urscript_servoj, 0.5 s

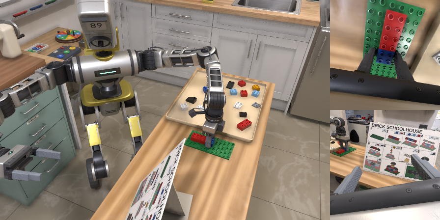R joints 94 46 -86 48 -10 66 -100, 640 -246 213, 40 91 -7, 87 -36 33, 110. L joints 114 49 -120 76 -72 84 -111, 517 343 24, 0 0 -100, -72 69 1, 44. Torso joints 230. Base. Camera 1235 -91 818, -75 25 -61, 31 95 1
servoj([1.6321, 0.8069, -1.5047, 0.8325, -0.1730, 1.1463, -1.7529]) # right
rq_move(0) # right
servoj([1.9899, 0.8495, -2.0857, 1.3307, -1.2620, 1.4602, -1.9429]) # left
rq_move(154) # left
set_torso([0.230])
set_base([0.000, 0.000, 0.0000])

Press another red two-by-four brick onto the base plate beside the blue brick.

servoj([1.6316, 0.8062, -1.5046, 0.8316, -0.1729, 1.1466, -1.7534]) # right
servoj([2.0489, 0.8555, -2.0641, 1.3029, -1.2465, 1.5453, -1.9267]) # left
